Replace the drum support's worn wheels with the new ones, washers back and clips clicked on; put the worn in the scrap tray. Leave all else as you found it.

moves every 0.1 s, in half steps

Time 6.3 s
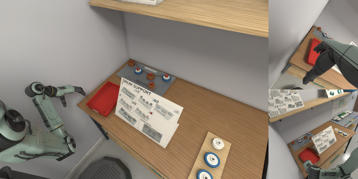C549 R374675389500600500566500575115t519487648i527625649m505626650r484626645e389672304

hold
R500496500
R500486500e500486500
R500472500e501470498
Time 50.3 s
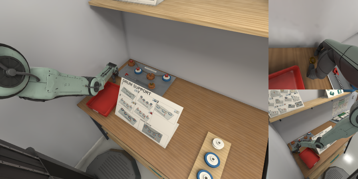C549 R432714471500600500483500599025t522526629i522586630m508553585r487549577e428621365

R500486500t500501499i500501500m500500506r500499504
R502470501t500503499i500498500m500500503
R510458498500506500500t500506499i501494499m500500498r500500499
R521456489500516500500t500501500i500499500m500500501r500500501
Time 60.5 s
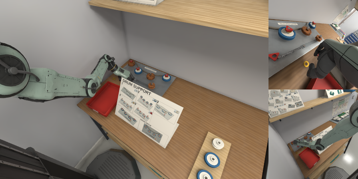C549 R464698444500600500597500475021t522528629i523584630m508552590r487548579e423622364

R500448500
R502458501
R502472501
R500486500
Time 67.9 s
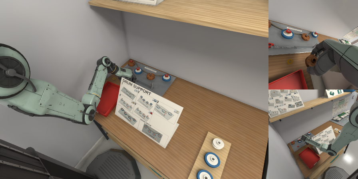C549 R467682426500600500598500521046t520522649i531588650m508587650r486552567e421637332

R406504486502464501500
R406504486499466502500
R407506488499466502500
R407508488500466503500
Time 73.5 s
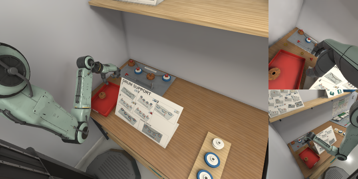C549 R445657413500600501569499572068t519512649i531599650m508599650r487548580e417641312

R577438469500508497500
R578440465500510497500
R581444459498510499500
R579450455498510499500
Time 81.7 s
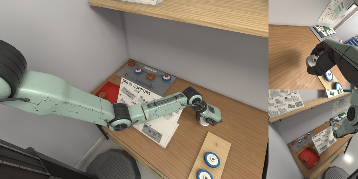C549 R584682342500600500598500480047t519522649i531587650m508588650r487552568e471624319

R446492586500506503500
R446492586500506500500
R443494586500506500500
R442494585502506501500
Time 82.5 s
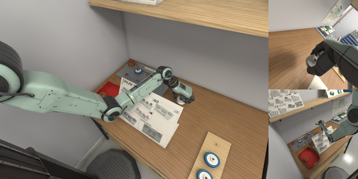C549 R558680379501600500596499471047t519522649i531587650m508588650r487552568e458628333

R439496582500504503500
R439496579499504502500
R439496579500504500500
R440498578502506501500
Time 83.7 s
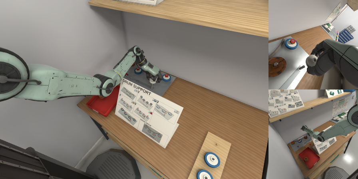C549 R518682430500600499591499460047t519522649i531587650m508588650r487552568e448618362

R478528528502502501500
R491528511
R498518499
R501504498
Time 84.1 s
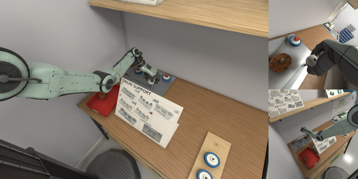C549 R516687432500600500591500459047t520522649i531587650m508588650r487552568e447615366

hold
hold
R500502500
R500504500
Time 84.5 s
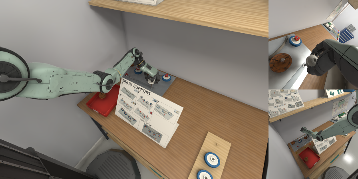C549 R516687432500600500591500459047t520522649i531587650m508588650r487552568e447615366

R500508500
R500510500
R500512500
R502510501
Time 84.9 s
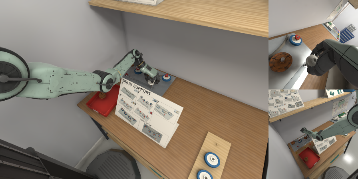C549 R516689432500600500591500459047t520522649i531588650m508588650r487552568e448615366

R500512500
R500510500
R500506500
hold
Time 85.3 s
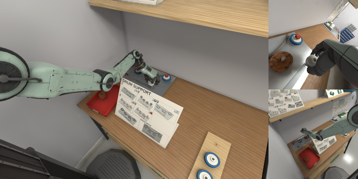C549 R516692433500600500591500459047t520522649i531588650m508588650r487552568e448614367

hold
R498512499
R498526499
R500534500
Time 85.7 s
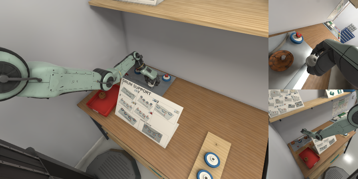C549 R516695432500600500591500459047t520522649i531588650m508588650r487552568e448613368

R500538500
R500534500
R500526500
R500514500
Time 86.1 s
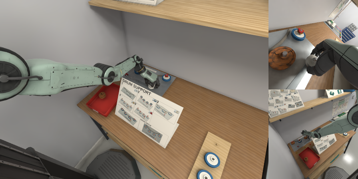C549 R516702432500600500591500459047t520522649i531588650m508588650r487552568e451608372

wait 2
Rt501512498i500494499m499494498
Rt500504500i500498500m500498500
Rt500499500i500501500m500501500
hold
Ri500501500m500501500
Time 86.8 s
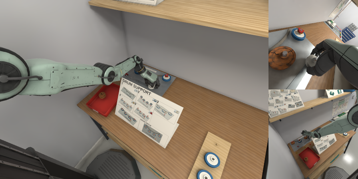C549 R516702432500600500591500459050t520520649i531589650m508590650r487552568e451608372

Rt500499500i500501500m500501500
Rt500497500i500503500m500503500
Rt500493500i500507500m500507500r500498503
Rt500492500i500510500m500509500r500499506
Rt500491500i500511500m500510500r500499506
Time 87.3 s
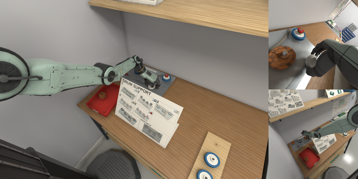C549 R516703432500600500591500459064t520514649i531596650m508597650r487550571e451608372

Rt500490500i500511500m500511500r500499507
Rt500491500i500509500m500510500
Rm500506500r500498504
hold
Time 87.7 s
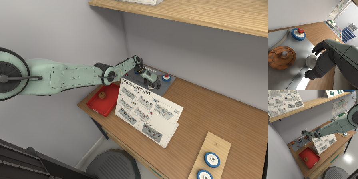C549 R516702432500600500591500459086t520503649i531609650m508609650r487549578e451608372

Rr500499502
Rr500500501
R500496500
R500484500
R500470500
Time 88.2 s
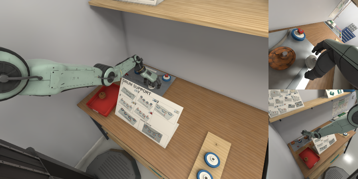C549 R516702432500600500591500459088t520502649i531609650m508609650r487548580e450609371

R498458499
R500450500
R500448500500498500500
R500448503500496500500
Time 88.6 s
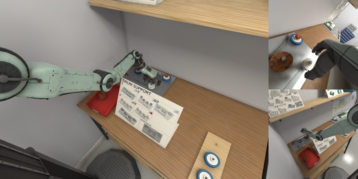C549 R516690433500600500592500460088t520502649i531609650m508609650r487548580e448615366

R501458508500488500500
R501470517498478499500
R500482521497470500500
R499488526500468500500
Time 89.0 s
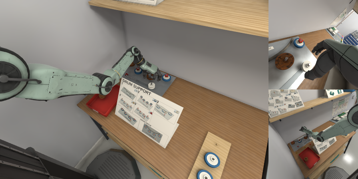C549 R516683435500600500596500471088t520502649i531609650m508609650r487548580e446617364

R500494527502466501500
R500496527500466500500
R502496525500466500500
R499500526502466501500
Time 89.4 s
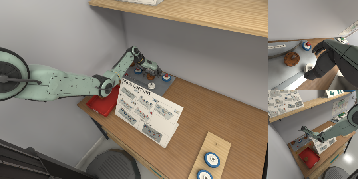C549 R516682441500600499600500497088t520502649i531609650m508609650r487548580e446619362

R500500524503466500500
R500498524503466500500
R500500527501466498500
R500502527500466500500
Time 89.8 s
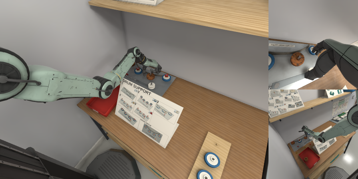C549 R516682447500600500597500524088t520502649i531609650m508609650r487548580e447620360

R499502526502466501500
R500500527503466500500
R502502525503466500500
R500502524502466501500
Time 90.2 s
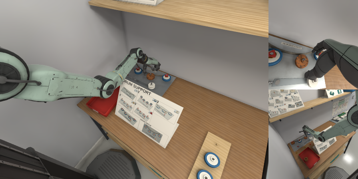C549 R516682453500600500587500548088t520502649i531609650m508609650r487548580e449619360

R500506524500466500500
R500512524500468500500
R500524521502474501500
R500532516502480501500
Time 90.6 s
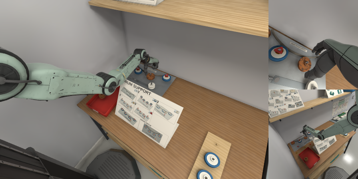C549 R516684458500600499573501569088t520502649i531609650m508609650r487548580e453615363

R499542507502488501500
R500546503
R500550500
R500546500501500498500
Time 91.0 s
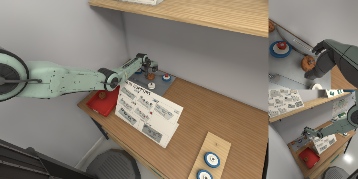C549 R516695460499600500567501574088t520502649i531609650m508609650r487548580e455611366

R498542499
R500532500
R500518500
hold
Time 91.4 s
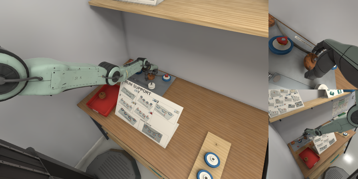C549 R516702460500600500567500574088t520502649i531609650m508609650r487548580e458606370

hold
hold
Rt500501500i500498500m500498500
Rt500505500i500495500m500495500
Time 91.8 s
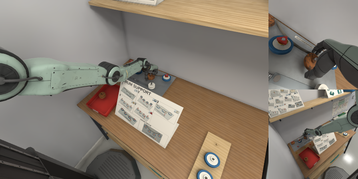C549 R516702460500600500567500574086t520503649i531608650m508608650r487548580e458606370

Ri500495500
Rt500505500i500495500m500495500
Rt500504500i500495500m500495500
Rt500504500i500495500m500495500
